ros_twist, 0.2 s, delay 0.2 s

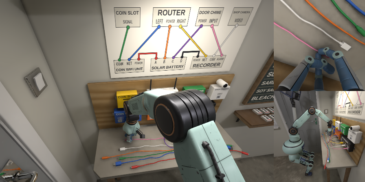R 525 174 775, 0 6 -100, -6 100 6, 13, tips 0 28 103, 7 1 144, -7 1 144. Base. Head -8 34. Camera 69 198 1428, 82 -11 -56, -13 -99 0

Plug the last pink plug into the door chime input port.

twist: {linear: {x: 0.000, y: 0.000, z: 0.000}, angular: {x: 0.00, y: 0.00, z: 0.00}}
gripper: {position: 0.019}
thumb: {thumb_x: 0.000, thumb_y: 0.000, thumb_z: 0.000}
index: {index_x: -0.015, index_y: 0.017, index_z: -0.006}
middle: {middle_x: 0.011, middle_y: 0.017, middle_z: -0.006}
cmd_vel: {linear: {x: 0.000, y: 0.000}, angular: {z: 0.00}}
head: {pan: 0.00, tilt: 0.00}
